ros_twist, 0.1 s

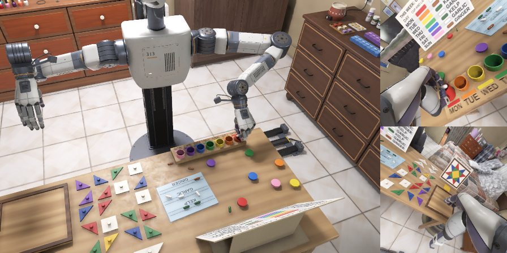R 353 -494 277, 0 0 -100, 100 0 0, 96, tips 15 -12 123, 21 106 124, 4 106 125, -13 107 122, -28 104 102. L 444 277 42, 1 0 -100, -100 -7 -1, 0, tips 18 -38 99, 18 -62 109, 6 -44 67, -10 -42 60, -21 -40 54. Base. Camera 1266 -196 1025, -68 20 -71, 27 96 1

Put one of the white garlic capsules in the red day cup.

right_twist: {linear: {x: 0.000, y: 0.000, z: 0.000}, angular: {x: 0.00, y: 0.00, z: 0.00}}
right_gripper: {position: 0.096}
right_thumb: {thumb_x: 0.000, thumb_y: 0.000, thumb_z: 0.000}
right_index: {index_x: 0.000, index_y: 0.000, index_z: 0.000}
right_middle: {middle_x: 0.000, middle_y: 0.000, middle_z: 0.000}
right_ring: {ring_x: 0.000, ring_y: 0.000, ring_z: 0.000}
right_little: {little_x: 0.000, little_y: 0.000, little_z: 0.000}
left_twist: {linear: {x: 0.000, y: 0.000, z: 0.000}, angular: {x: 0.00, y: 0.00, z: 0.00}}
left_gripper: {position: 0.009}
left_thumb: {thumb_x: 0.001, thumb_y: 0.011, thumb_z: 0.008}
left_index: {index_x: 0.000, index_y: 0.000, index_z: 0.000}
left_middle: {middle_x: 0.000, middle_y: 0.000, middle_z: 0.000}
left_ring: {ring_x: 0.000, ring_y: 0.000, ring_z: 0.000}
left_little: {little_x: 0.000, little_y: 0.000, little_z: 0.000}
cmd_vel: {linear: {x: 0.000, y: 0.000}, angular: {z: 0.00}}
